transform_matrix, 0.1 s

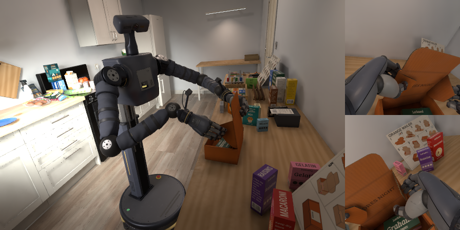R 597 -113 1018, 56 65 -51, 76 -64 1, 41, tips 15 20 124, 19 78 123, 4 73 125, -12 74 121, -27 75 110. L 632 46 1035, 22 -86 -46, -97 -14 -21, 2, tips 15 -43 122, 22 -59 125, 4 -59 124, -12 -60 121, -27 -60 109. Base. Camera 842 -834 1401, -52 77 -38, 85 52 -10
right matrix: 0.323 0.765 0.557 0.597 0.396 -0.644 0.654 -0.113 0.860 0.009 -0.511 1.018; gripper: 0.041; thumb: 0.015 0.020 0.124; index: 0.019 0.078 0.123; middle: 0.004 0.073 0.125; ring: -0.012 0.074 0.121; little: -0.027 0.075 0.110
left matrix: -0.116 -0.968 0.221 0.632 -0.491 -0.137 -0.860 0.046 0.863 -0.208 -0.460 1.035; gripper: 0.002; thumb: 0.015 -0.043 0.122; index: 0.022 -0.059 0.125; middle: 0.004 -0.059 0.124; ring: -0.012 -0.060 0.121; little: -0.027 -0.060 0.109
base: 0.000 0.000 0.000

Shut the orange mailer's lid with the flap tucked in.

right matrix: 0.323 0.766 0.555 0.586 0.396 -0.642 0.656 -0.114 0.859 0.008 -0.512 1.009; gripper: 0.038; index: 0.018 0.073 0.124
left matrix: -0.215 -0.937 0.274 0.618 -0.505 -0.133 -0.853 0.043 0.836 -0.322 -0.445 1.028; gripper: 0.001; thumb: 0.015 -0.059 0.115; index: 0.020 -0.045 0.120; middle: 0.005 -0.050 0.120; ring: -0.013 -0.058 0.120
